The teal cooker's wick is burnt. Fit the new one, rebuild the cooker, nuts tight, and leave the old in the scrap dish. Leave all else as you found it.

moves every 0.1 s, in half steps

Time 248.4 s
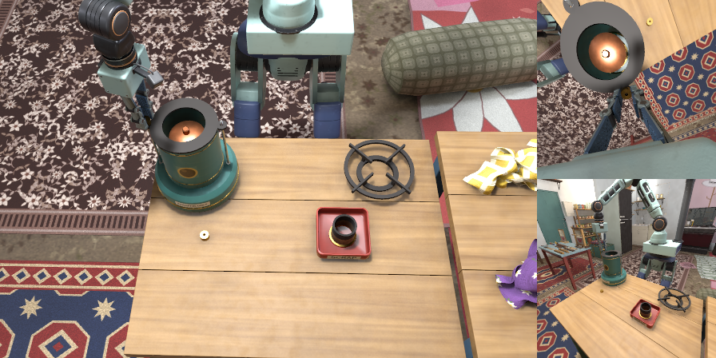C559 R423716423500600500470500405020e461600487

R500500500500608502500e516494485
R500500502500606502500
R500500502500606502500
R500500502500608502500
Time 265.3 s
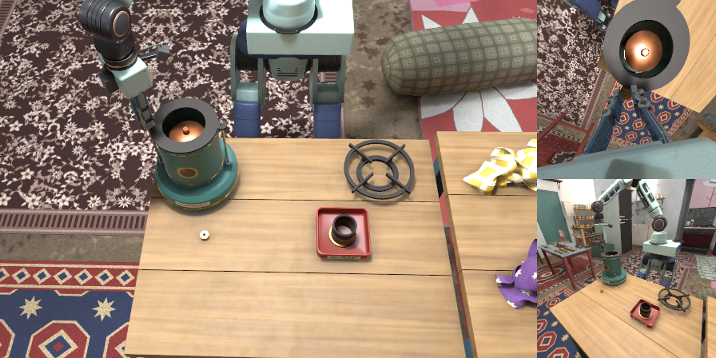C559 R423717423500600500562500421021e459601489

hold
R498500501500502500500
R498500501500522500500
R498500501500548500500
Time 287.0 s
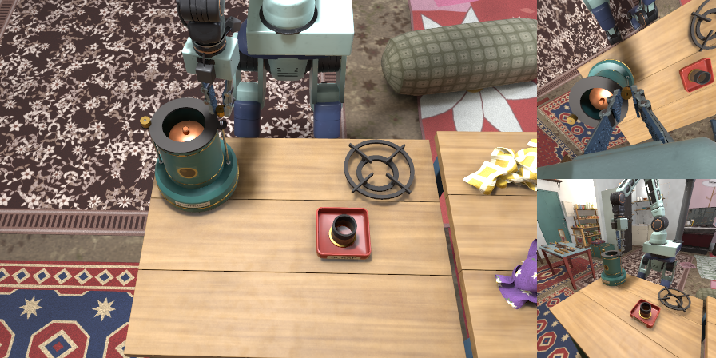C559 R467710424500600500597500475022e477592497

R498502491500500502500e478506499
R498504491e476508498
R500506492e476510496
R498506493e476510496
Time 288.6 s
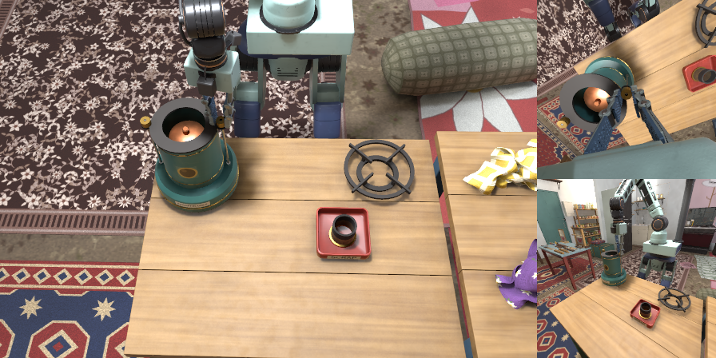C559 R466716422500600500597500475022e462598495

hold
hold
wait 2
R498500500500504500500
R498500500500524500500
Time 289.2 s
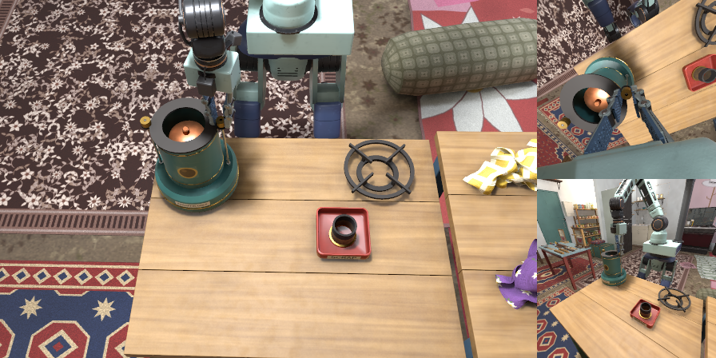C559 R466716422500600500597500474022e462598495

R498500500500550500500
R500500500500578500500
R500500500500598502500
R500500500500606502500
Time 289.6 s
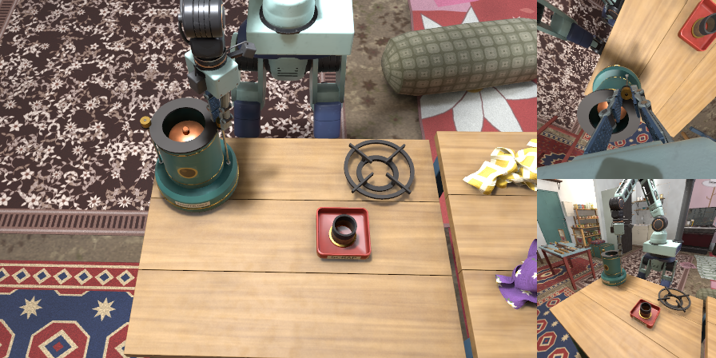C559 R466716422500600500568500427022e470595492

R500500500500606502500
R500500500500608502500
R500500500500606502500
R500500500500606502500
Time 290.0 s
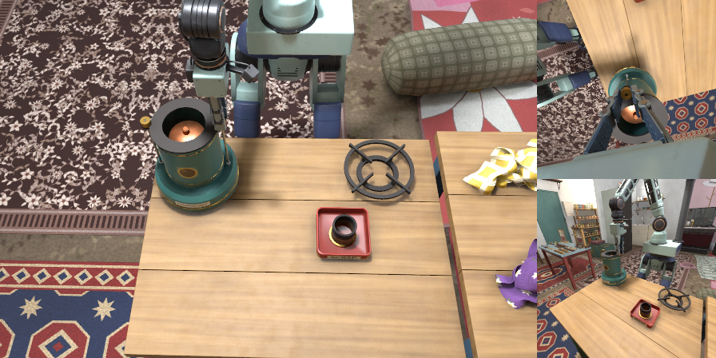C559 R466716421500600500494500400022e479592489

R500500502500606502500
R500500502500606502500
R500500502498608501500
R500500502498606501500
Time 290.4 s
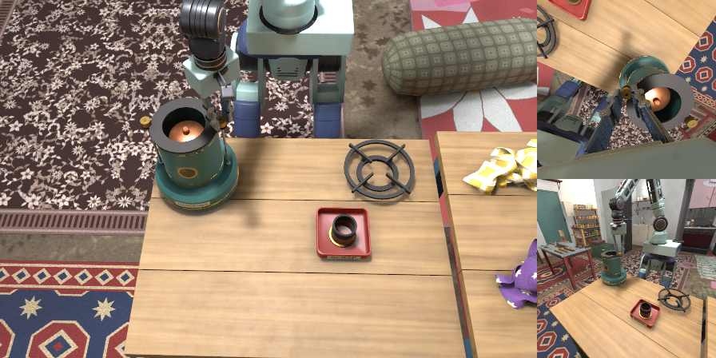C559 R466716421500600500417500444022e484591487

R501500502500608502500e509498496
R501500502500606502500
R501500502500606502500
R501500502500608502500
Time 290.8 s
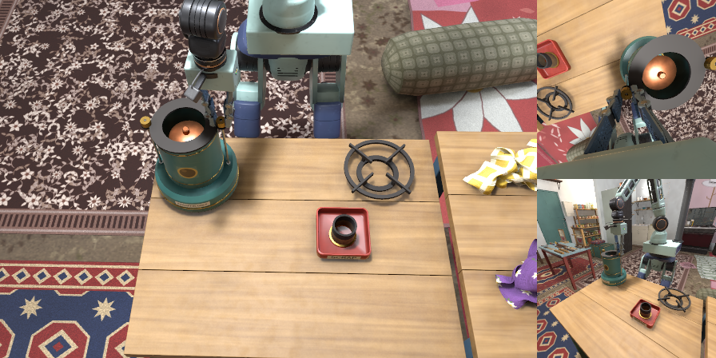C559 R466716421500600500401500512022e486590486

R501500502500608502500
R501500502500606502500
R502500500500608500500
R502500500500608500500
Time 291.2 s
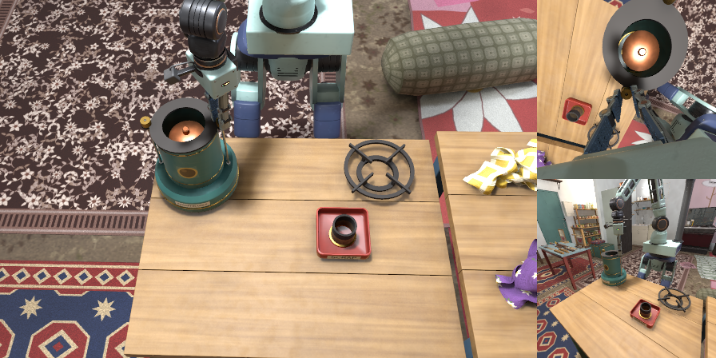C559 R466716421500600500442500581022e489590485

R502500500500606502500
R502500500500606500500
R502500500500608500500
R502500500500608500500
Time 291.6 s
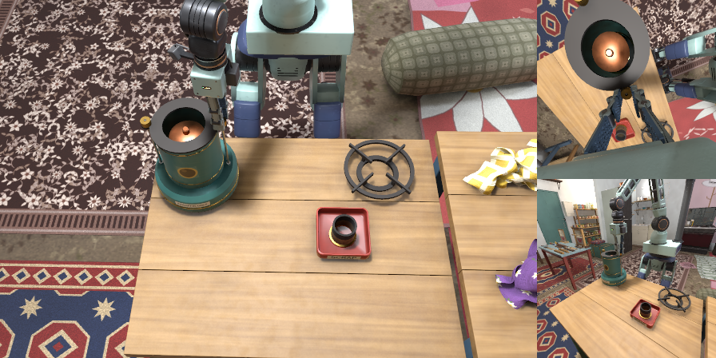C559 R466716422499600500519500598022e491590484

R502500500498608500500
R502500500498608501500e501500502
R502500500500608502500
R502500500498608500500
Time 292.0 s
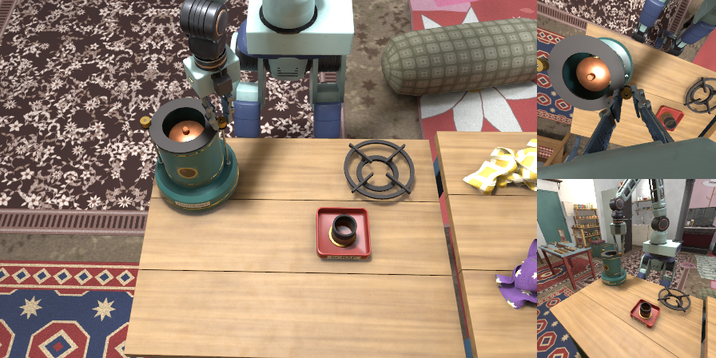C559 R466716422499600501585500553022e492590484

R502500500498602501500
R502500500500570502500
R502500500500538500500
R502500500500520500500
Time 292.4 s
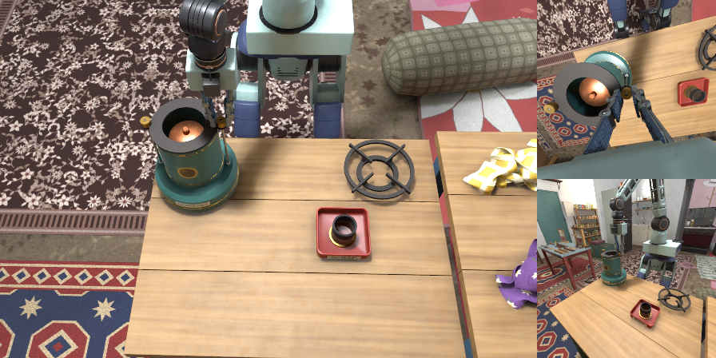C559 R466717422500600500600500499022e493590483

R502500500500518500500
R502500500500518500500
R502500500500518500500
R502500500500516500500
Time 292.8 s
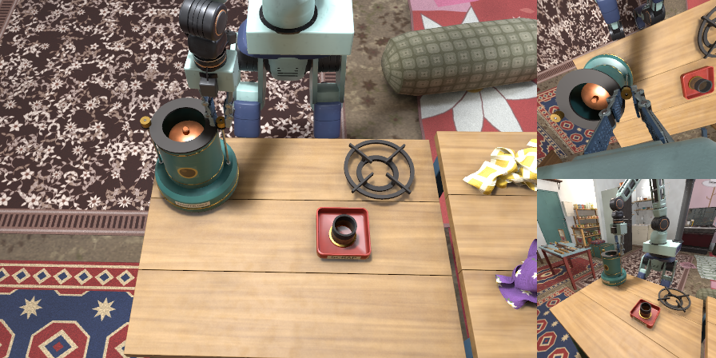C559 R466717422500600500599500485022e493590483

R502500500500516500500
R502500500500518500500
R502500500500518500500
R502500500500518500500e518500492
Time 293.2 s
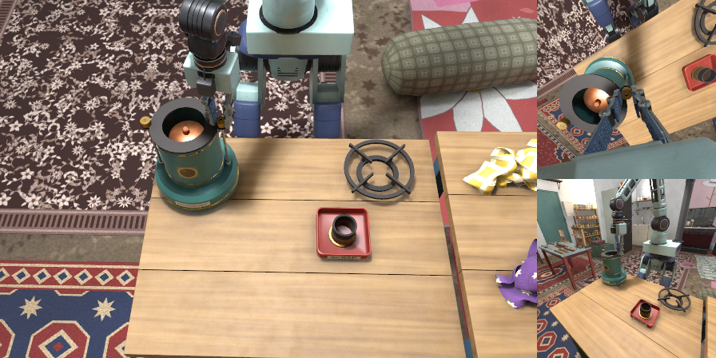C559 R466717422500600500596500472022e493590483

R504500501500518500500e533500485
R504500501500518502500e537502483
R504500501500518500500e535502482
R504502501500518500500e536504480
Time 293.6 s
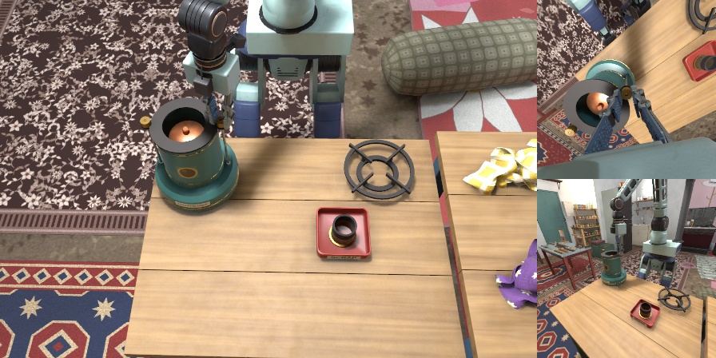C559 R466716422500600500591500458022e501590480

R504500499500518500500e536504480
R504502499502518500500e536506480
R504500499500516500500e529506483
hold
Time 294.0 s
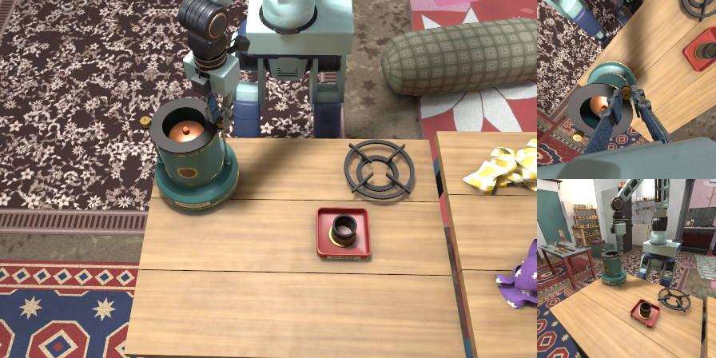C559 R466716422499600500585500448022e508591476

hold
hold
R500500500
hold
R502500500500500502500
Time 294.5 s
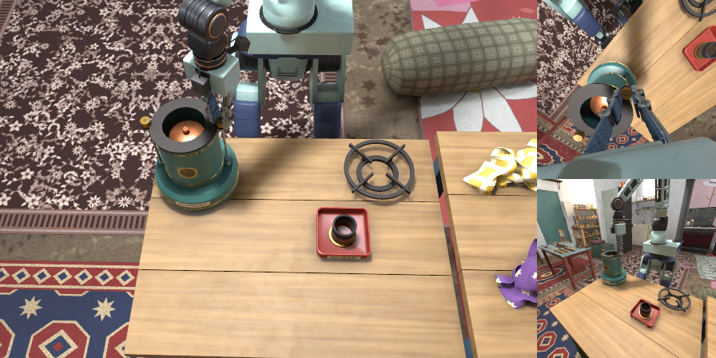C559 R466716422499600500585500447022e508591476

hold
R500500500
hold
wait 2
R500500500500500498511
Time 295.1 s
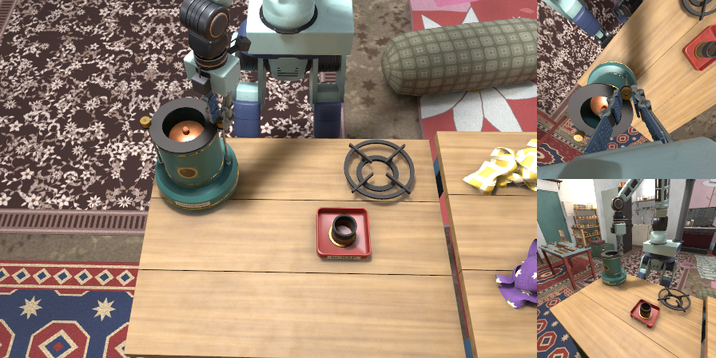C559 R466716422499600499585501447022e508591476

hold
hold
hold
R500500500500496500500
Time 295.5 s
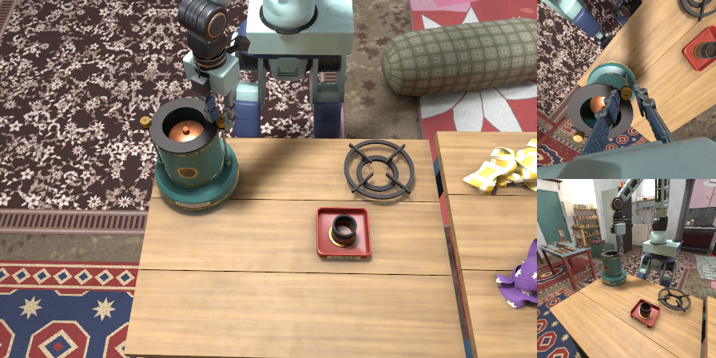C559 R466716422500600499585500447033e508591476

R502500500502474500500
R502500499502450500500
R500500498500422500500
R500500500499400498500
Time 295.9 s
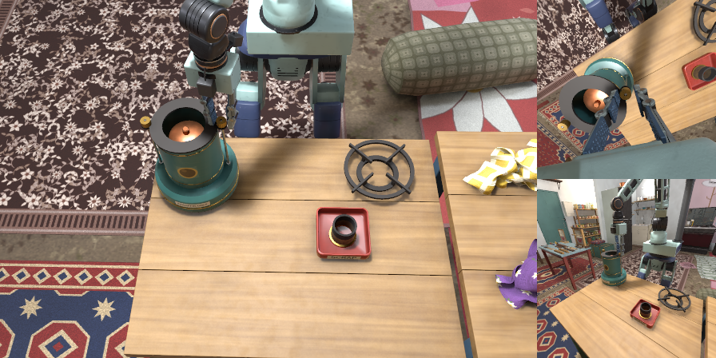C559 R466717421500600500596501471033e507591476

R500500502500392498500
R500500500500392500500
R500500498498390500500
R500500500500392500500
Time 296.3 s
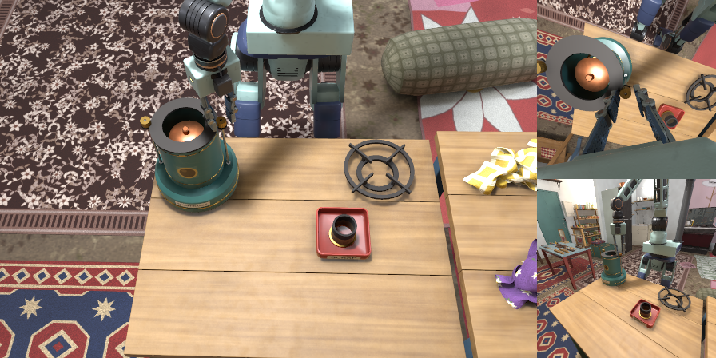C559 R466717421500600500580500559033e504590478

R500500502500392500500
R500500500500392500500
R500500502500390500500
R500500500500390498500
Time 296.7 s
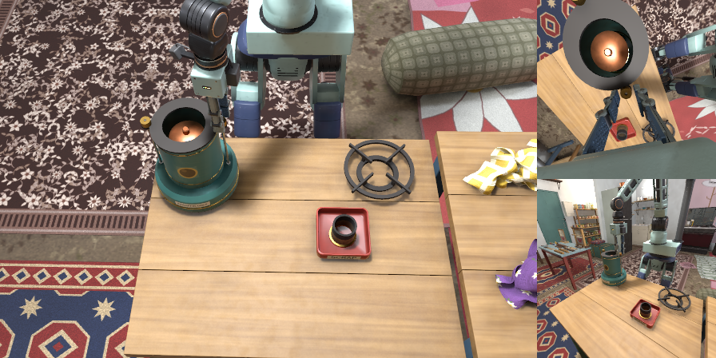C559 R466717422500600500510500599033e502590479

R500500500500390498500
R498500500500390500500
R500500500500390500500
R500500500500392500500
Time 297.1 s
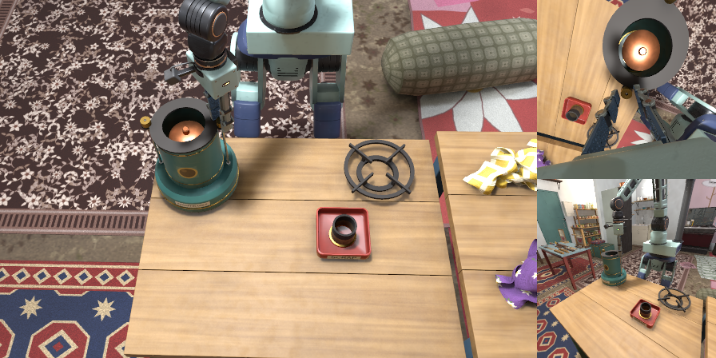C559 R466717422500600500433500574033e500590480

R500500500500392500500
R500500500500390500500
R500500500500390500500
R500500500500390500500
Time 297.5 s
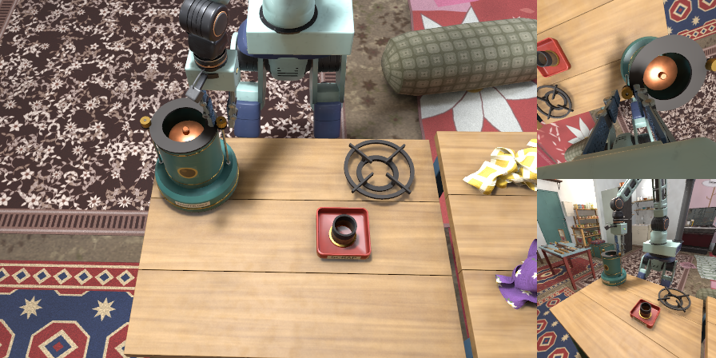C559 R466717422500600500400500500033e499590480

R500500500500392500500
R500500500500390500500
R500500500502392500500
R500500500502390500500
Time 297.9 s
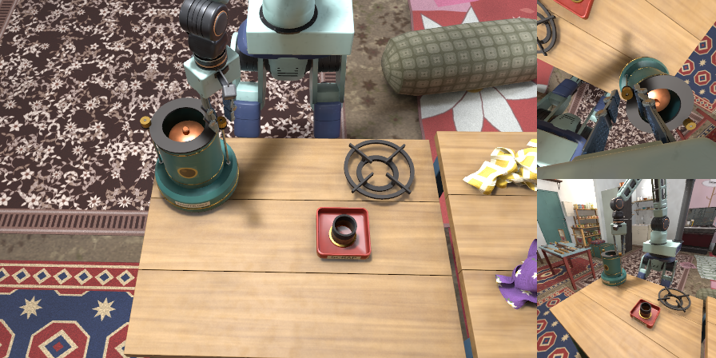C559 R466717422500600500433500426033e498590481

R500500500500392498500
R500500502500392498500
R500500500500390500500
R500500500500392500500
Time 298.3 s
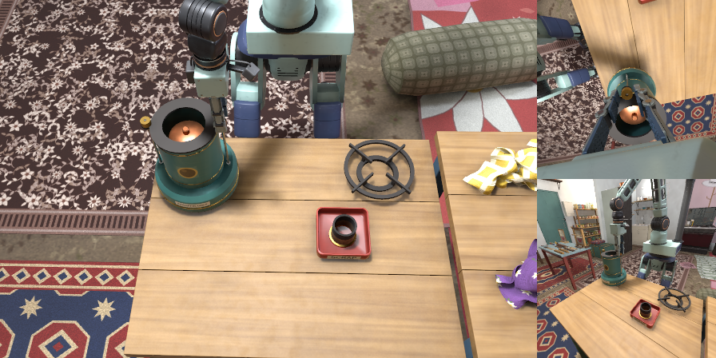C559 R466717422500600500510500400033e497590481

R500500500500392500500
R500500500500396500500
R500500500500420500500
R500500500500444500500
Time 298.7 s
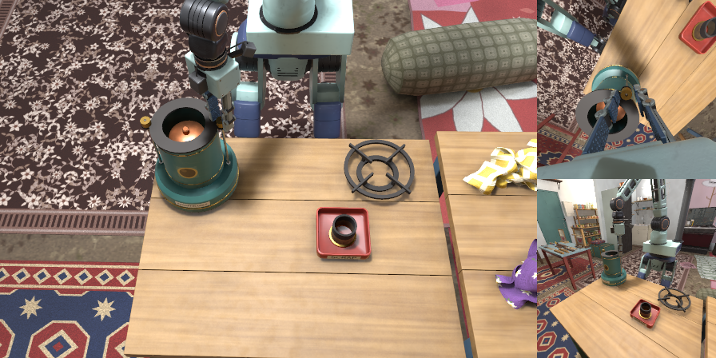C559 R466717422500600500571500429033e496590482

R498500500500462500500
R498498500500480500500e491500504
hold
R500500500
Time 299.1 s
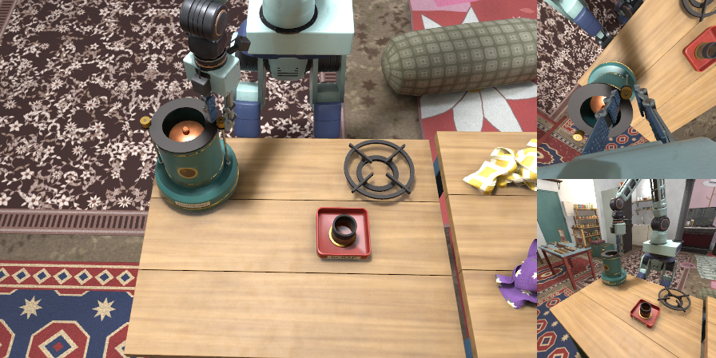C559 R466716421499600500585500448033e494589483

R502500500500500500467
hold
hold
hold
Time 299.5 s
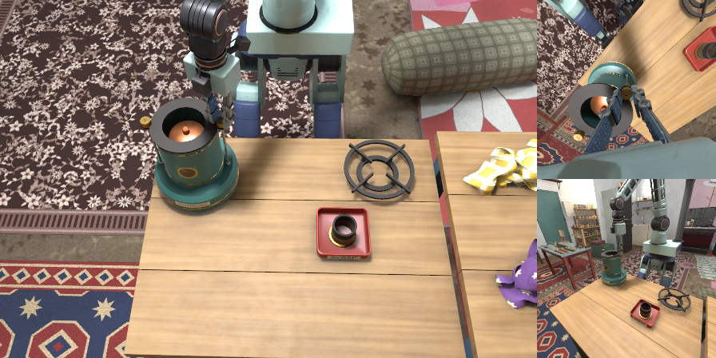C559 R466716422499600500585501448022e494589483

hold
hold
R500502500500508498500
R500502500500530498500
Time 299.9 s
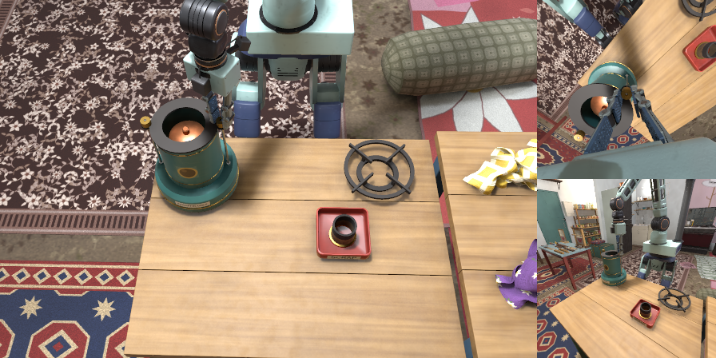C559 R466716422500600500584500446022e494590483

R500502500500556500500
R500502500500584500500
R500502500500602500500
R500502500500608500500
